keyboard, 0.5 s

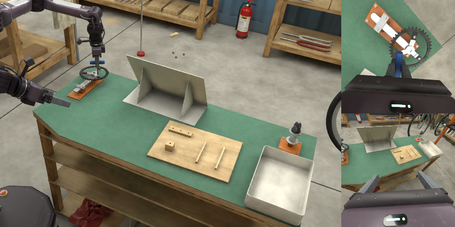R -331 731 996, 66 59 46, 67 -20 -71, 110. L -329 1017 1722, 0 100 0, -20 0 98, 15. Base. Camera 1992, 4 61 79, 100 -7 0

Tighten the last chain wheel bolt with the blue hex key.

L> a1 f1 w1 x15
